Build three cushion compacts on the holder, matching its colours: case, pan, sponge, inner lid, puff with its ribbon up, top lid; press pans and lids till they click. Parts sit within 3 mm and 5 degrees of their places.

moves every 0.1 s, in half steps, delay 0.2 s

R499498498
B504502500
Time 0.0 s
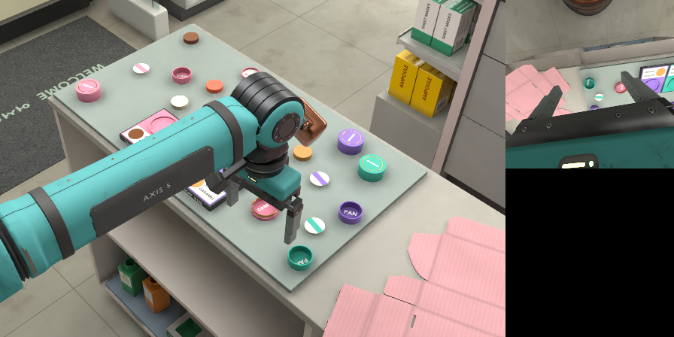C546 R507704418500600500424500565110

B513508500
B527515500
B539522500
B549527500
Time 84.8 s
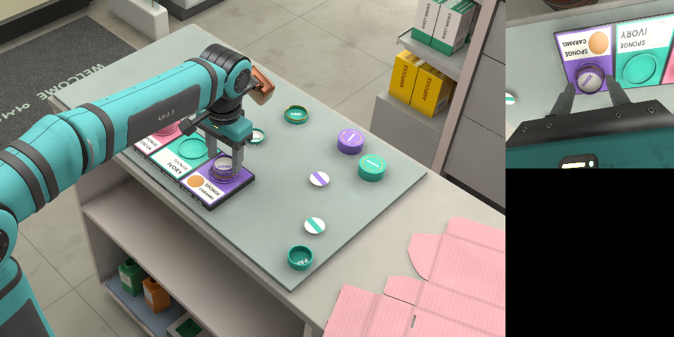C546 R491740486500600499424500564057

hold
R499498498502500499479
hold
hold
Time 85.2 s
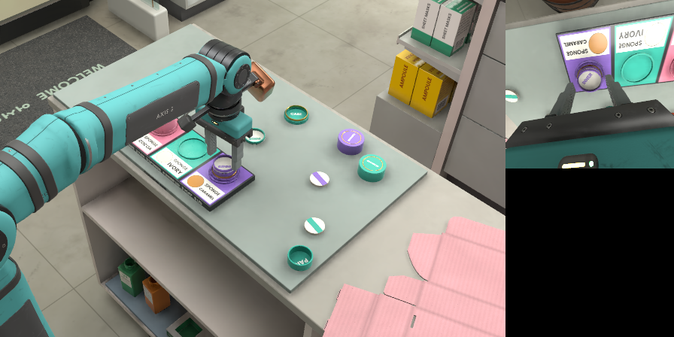C546 R490738486500600499424500564057

hold
hold
R499506498
R499512498
R499520498
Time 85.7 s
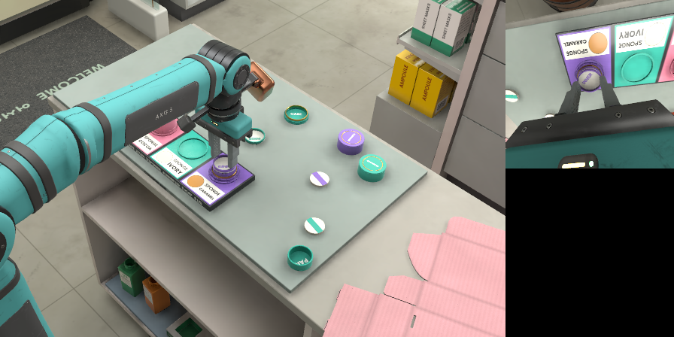C546 R491738486501600500424500564036

R499524498
R499526498
R499532498
R499532498
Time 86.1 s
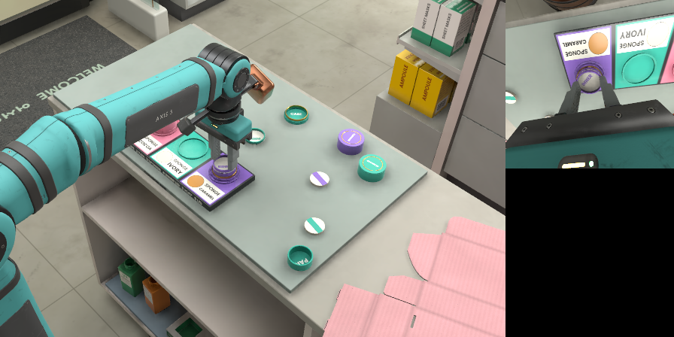C546 R490739486501600500424500564036

R500532497498500501500
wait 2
R499508498
R502488499
R509478498
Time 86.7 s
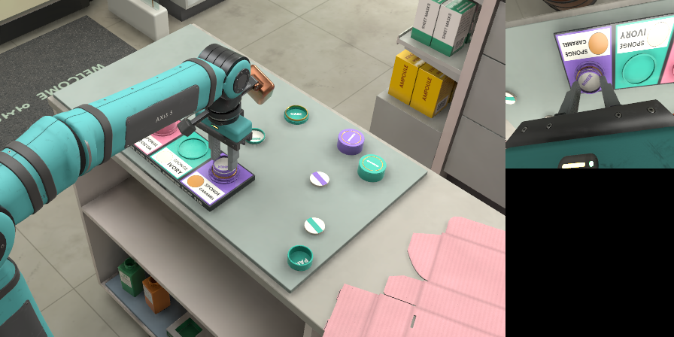C546 R490740486500600501423500564036

R524470498
R556472495500508500500
R588480496500516500523
R618490497500522500500
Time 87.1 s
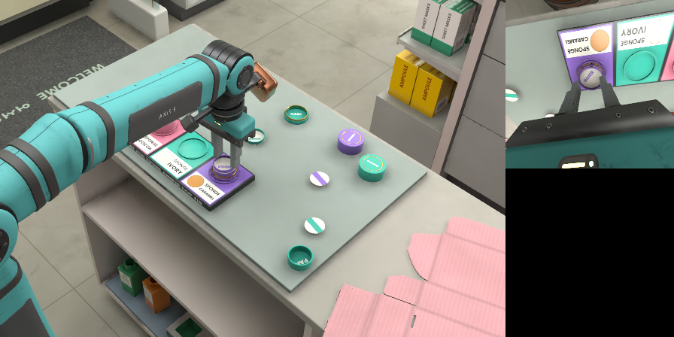C546 R493737486500600500424500564036

R633496496500524500500
R639498495501524499500
R640500494501524499500
R640508495500524497500
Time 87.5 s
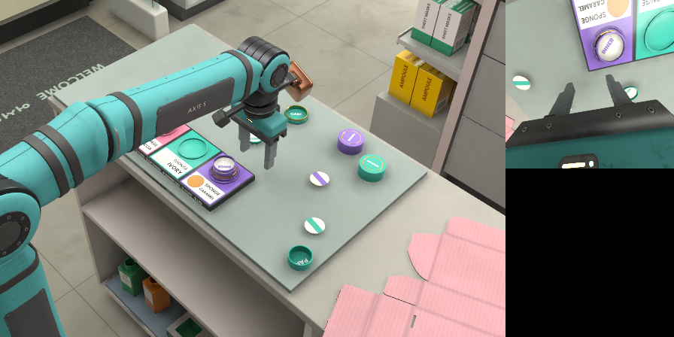C546 R510736485499600500431500572059

R633518496498526499500
R613532496498526499500
R588542496498524499500
R556544497
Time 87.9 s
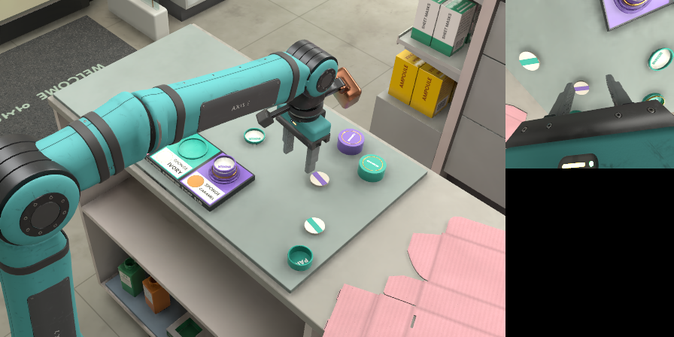C546 R529737485500600500440500580059

R528538497501510498500
R510524499501504498500
hold
R500504500
